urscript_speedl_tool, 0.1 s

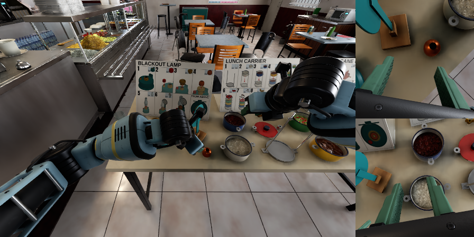R 247 293 340, 0 82 57, 100 -1 1, 37. L 64 421 312, 35 85 41, 56 16 -81, 63. Base. Head 0 43. Camera 1368, 0 69 73, 100 0 0

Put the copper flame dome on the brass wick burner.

speedl(in_tool([0.000, 0.000, 0.000, 0.00, 0.00, 0.00]), a=5) # right
rq_move(170) # right
speedl(in_tool([-0.009, 0.078, 0.079, -0.10, 0.20, -0.63]), a=5) # left
rq_move(109) # left
set_base([0.000, 0.000, 0.00])
set_head([0.00, 0.00])
